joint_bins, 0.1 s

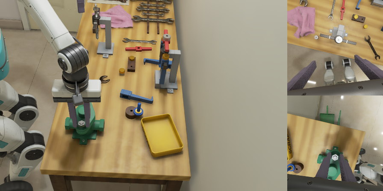R joints 151 2 129 109 27 54 -136, 330 -491 103, 0 0 -100, -95 31 0, 27. L joints 126 7 -97 72 125 -98 66, 441 -4 237, 0 0 -100, 0 -100 0, 128. Torso joints 288. Base. Camera 249 -1085 863, 30 62 -73, 93 -36 7

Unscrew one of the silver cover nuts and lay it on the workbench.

124 125 124 128 135 130 143 66 128 128 128 128 128 128 128 255 128 128 128 128
